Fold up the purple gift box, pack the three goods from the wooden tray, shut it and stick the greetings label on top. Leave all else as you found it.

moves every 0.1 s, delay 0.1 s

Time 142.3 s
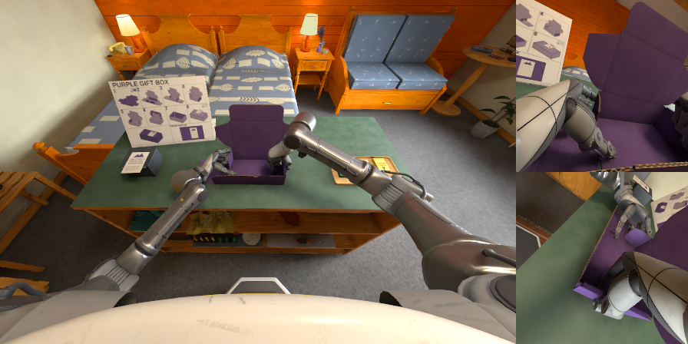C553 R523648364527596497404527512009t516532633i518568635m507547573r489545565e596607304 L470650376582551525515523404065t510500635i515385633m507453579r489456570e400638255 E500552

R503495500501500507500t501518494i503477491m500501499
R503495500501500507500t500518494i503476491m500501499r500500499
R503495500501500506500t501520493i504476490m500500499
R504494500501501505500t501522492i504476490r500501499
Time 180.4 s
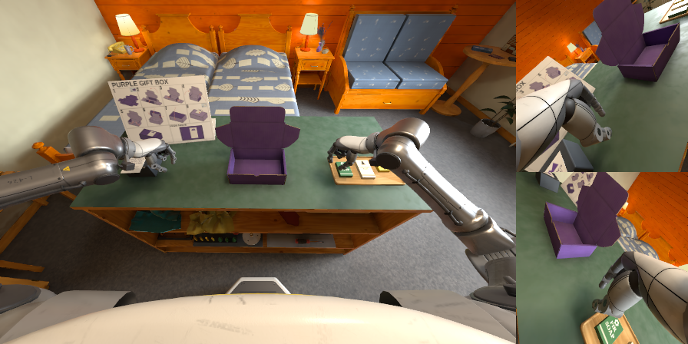C553 R573626354498600503442497581013t515530634i517572635m507547580r489543571e633605262 L412626352504600505454506411013t515470634i517429635m506453580r489457571e345562255 E500552

R533503492501518500500 L485503495499489501500
R527502493501515500500 L492502497
R519502495501511500500 L496502498500498500500
R510502497500506500500
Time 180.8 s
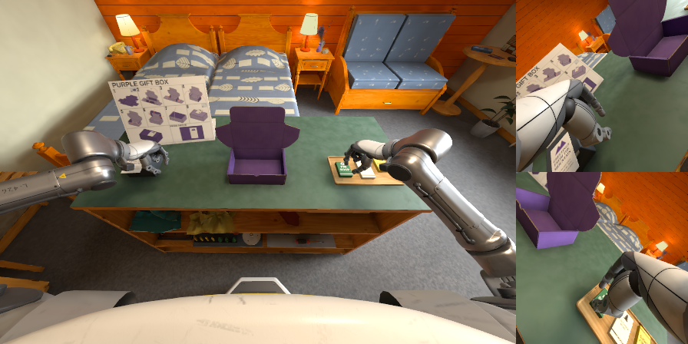C553 R586627351498600505462495592013t515530634i517572635m507547580r489543571e635607251 L407627351502600505466505406013t515470634i517429635m506453580r489457571e344562252 E500552

hold
hold
hold
hold
hold
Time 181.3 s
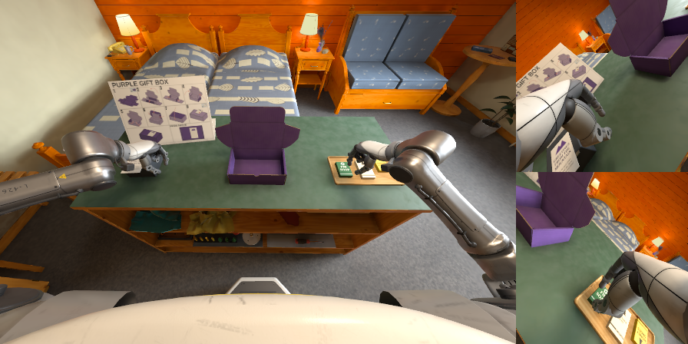C553 R587627351498600504465495594013t515530634i517572635m507547580r489543571e635608248 L407627351502600505466505406013t515470634i517429635m506453580r489457571e345562252 E500552

R499500498 L499501497
L499501496
R499500498
hold
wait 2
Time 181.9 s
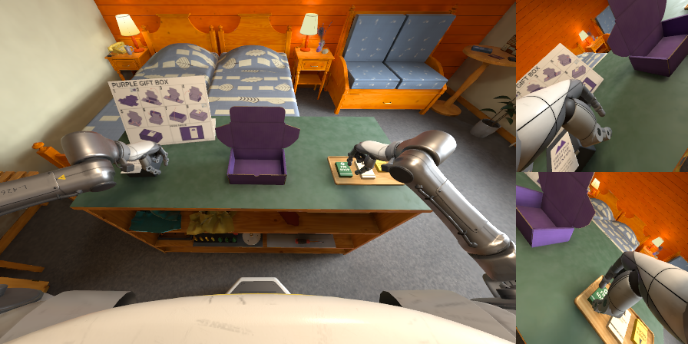C553 R587627351498600504465495594013t515530634i517572635m507547580r489543571e635608248 L408627350502600505466505406013t515470634i517429635m506453580r489457571e344562251 E500552

Lt500502501i499497501m500500501
Lt498511502i500487502m500501512r500501506
Lt496524502i501474502m499486536r499497530
Lt495529500i505467500m499453550r498466555
Lt496528497i506475497m500443537r499435549
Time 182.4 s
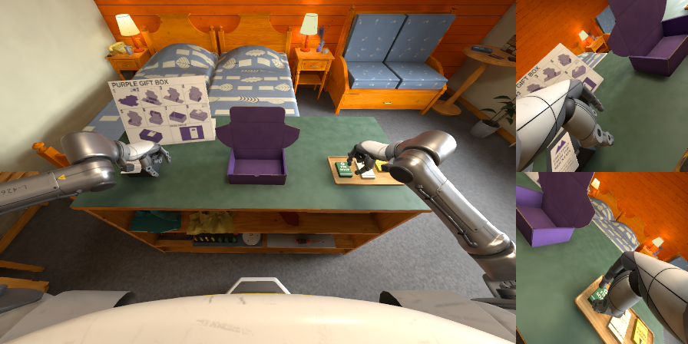C553 R587627351498600504465495594013t515530634i517572635m507547580r489543571e635608248 L408627350502600505466505406045t512488636i517408638m505447609r489457594e344562251 E500552

Lr501438524
Li504494499m501479501r502470504
Lm501488500r501488498
hold
